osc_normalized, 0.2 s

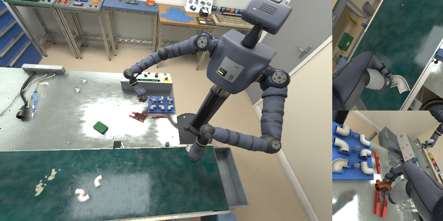R 452 -403 124, 16 15 -98, -22 97 12, 17, tips 15 31 124, 24 63 125, 7 63 126, -10 42 59, -21 40 54. L 547 137 196, -22 -6 -97, -92 -33 22, 0, tips 15 -37 125, 17 -50 125, 7 -44 71, -10 -40 63, -22 -39 57. Base. Camera 899 121 1011, -48 -30 -83, -67 73 13

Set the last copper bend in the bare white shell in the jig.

[-0.167, 0.005, -0.060, -0.131, -0.096, 0.431, 0.96, 0.000, 0.000, 0.000, 0.000, 0.000, 0.000, 0.000, 0.000, 0.000, 0.000, 0.000, 0.000, 0.000, 0.000, 0.000, 0.000, 0.000, 0.000, 0.000, 0.000, 0.000, 1.00, 0.000, 0.000, 0.000, 0.000, 0.000, 0.000, 0.000, 0.000, 0.000, 0.000, 0.000, 0.000, 0.000, 0.000, 0.000, 0.000, 0.000, 0.000]
